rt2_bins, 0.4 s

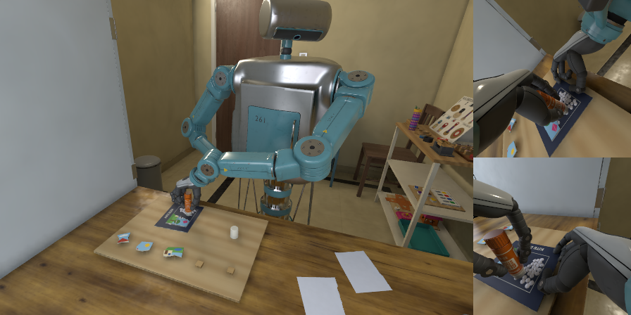R 373 -219 771, 69 27 -67, 36 -93 0, 23, tips 17 21 106, 17 73 107, 6 43 74. L 401 -168 811, 1 -3 -100, -3 100 -3, 16, tips 15 -30 124, 24 -60 125, 7 -61 125. Base. Camera 925 339 1299, -79 -48 -39, -53 85 3

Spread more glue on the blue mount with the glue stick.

0 128 128 128 128 128 128 193 128 128 128 128 128 128 128 128 128 130 111 128 128 128 128 253 128 128 128 128 128 128 128 128 128 128 128 128
